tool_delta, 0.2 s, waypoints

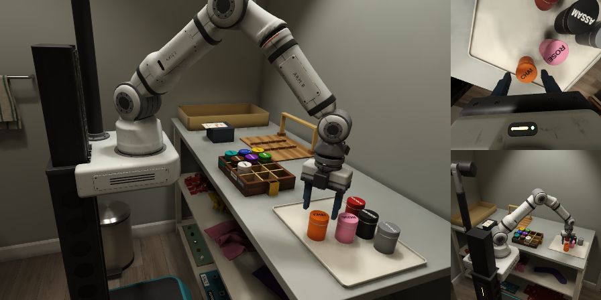R 262 409 671, 0 100 0, 79 0 -61, 64. Base. Camera 497, 1 36 93, 100 -4 0

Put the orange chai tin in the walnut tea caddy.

R500501518
